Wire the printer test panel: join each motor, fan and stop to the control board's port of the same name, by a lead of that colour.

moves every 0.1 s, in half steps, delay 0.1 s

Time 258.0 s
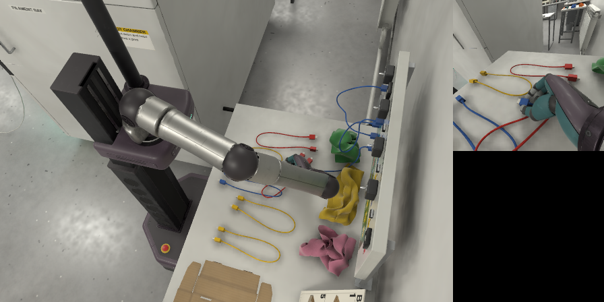C558 R507815412430571513518500598005t516533625i515562626m507544574r490540566l478539560e477720371

R498486500t502524490i505475490r500500497
R498468500t501519493i503481493m500500497r500500497l501501497
R498440500t500512497i502487496m500500497r500500497
R498422500m500500497r500500497l501500498
R496436500m500500497r500500497l500500498
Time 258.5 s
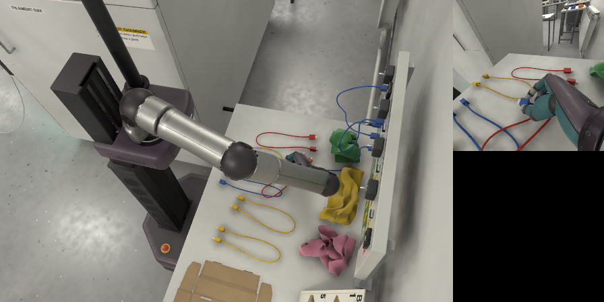C558 R507807412431571513518500598004t515533625i515561626m507544570r490540561l479540556e476713369

Rt501513496m500500497l500500498
Rm500500497r500501497l500500498
hold
R500498500m500500497r500501498l500501498
hold
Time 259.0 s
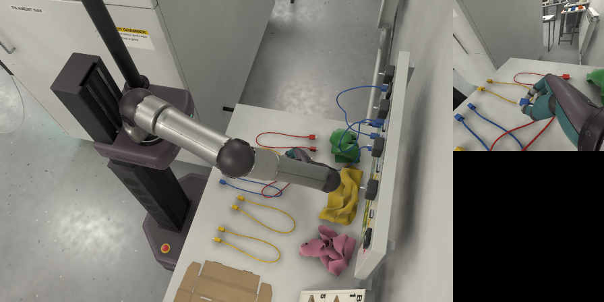C558 R507803412430571513518500598004t515533625i515561626m507544566r490541558l478540553e475710368

R500498498502502500500
R504492494502516500500m500501498r500501499l500501499
R510486490500534500500
R517478485500554500500
R523474479500568500500r500501499
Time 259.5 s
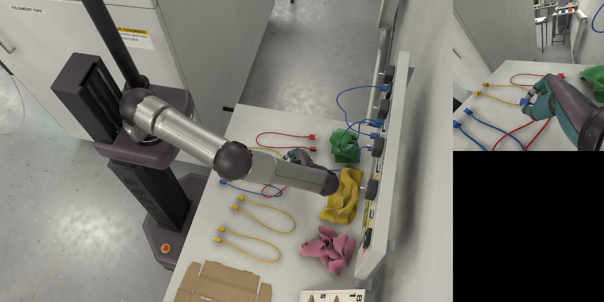C558 R509801412433570524534500594005t515533625i515561626m507545563r490542557l478542552e472707363

R531470473500576500500t501514496i502485496
R535468470500582500500t501516495i503483494
R537468468502584500500t501518494i503481493
R537468468502584500500t502521493i504479492
R537470468502584500500t502523491i504477490
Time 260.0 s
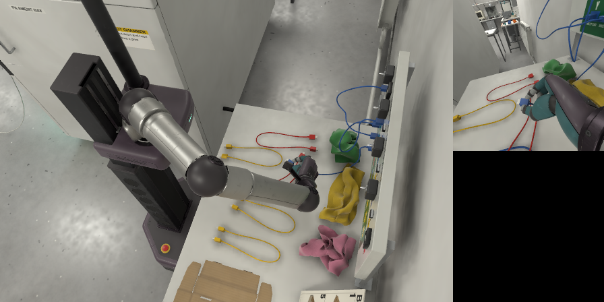C558 R517794407458570558581500558004t515533625i516561626m507545562r490543556l478542551e456699349

R537470470500584500500t503525490i505475489
R535470474500584500500
R531470477500584500500
R525470479500586500500
R521472481500584500500
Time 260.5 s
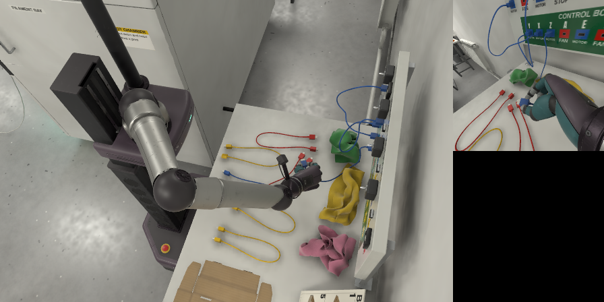C558 R527788401501570572600500499004t515534625i515560626m507545562r490543556l478542551e437696339

R519470483500584500500
R517468485500584500500
R517464485500584500500
R519460485498584498500
R521454483498586498500
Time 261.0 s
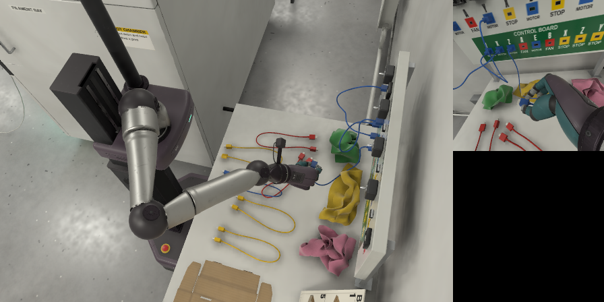C558 R533782397542570558580501440004t515534625i515560626m507545562r490543556l478542551e418723333

R521448483498588498500
R525434481500592498500e594564540
R527420479500598498500e632536552
R533406481500600498500e657514567
R539398484498596498500e665490577
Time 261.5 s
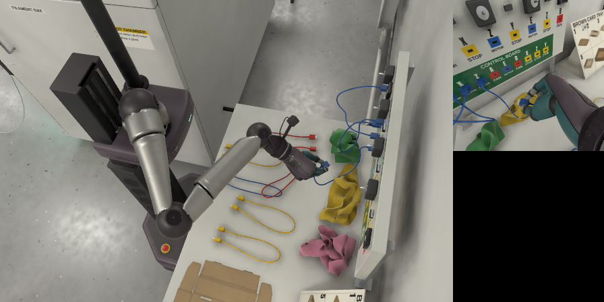C558 R539767390570570518524501403004t515534625i515560626m507545562r490543556l478542551e437736341

R549394486498586498500e656470585
R559394487498574498500e638456586
R569406487498556500500e613450579
R575422485498540500500e589450570
R573444483498524498500t503522492i504479492l500500499e562460553
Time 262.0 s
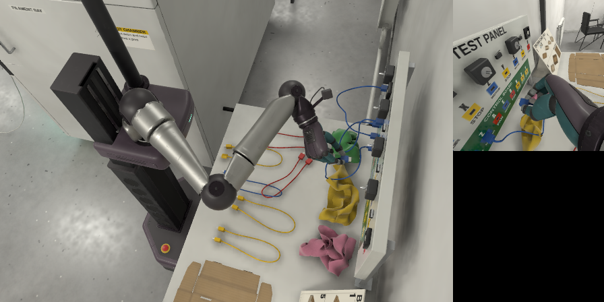C558 R552746385569569480473500404004t515534625i515560626m507545562r490543556l478542551e465728358

R563462485t502519493i503481493
R540478490t503522492i504479492
Rt503524491i504476490
Rt502517494i503483494
Rt502512496i499487495
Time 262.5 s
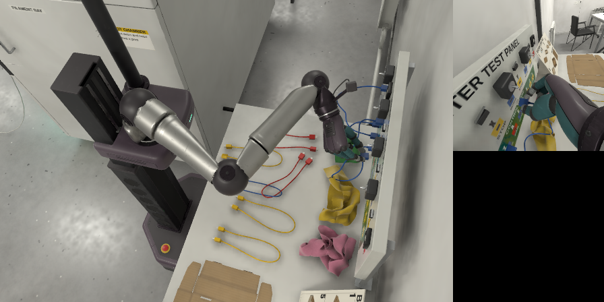C558 R561742383569569477468500405003t514534624i521560626m507545562r490543556l478542550e470724362

hold
Rt504513497i500487496
Ri501488496
hold
hold
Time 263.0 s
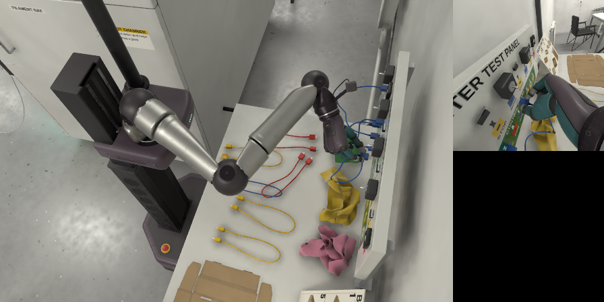C558 R561742383569568477468500405005t516533625i515561626m507545562r490543556l478542550e470724362

hold
hold
hold
hold
hold
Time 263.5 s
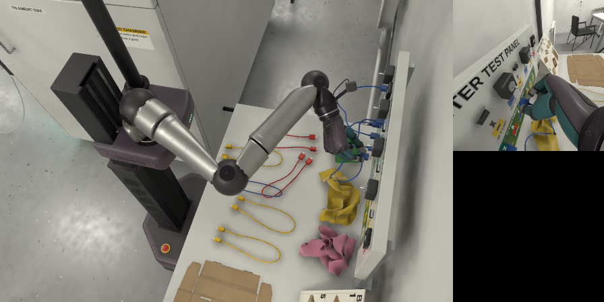C558 R561742383569568477468500405005t516533625i515561626m507545562r490543556l478542550e470724362

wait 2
R508496496498496508500t500512496
R516496493495494514500i502488496
R520496491t500511497i502489497
R518498493
R514498495504500500500
R510496494510502496500t500510497i501489497l501500501
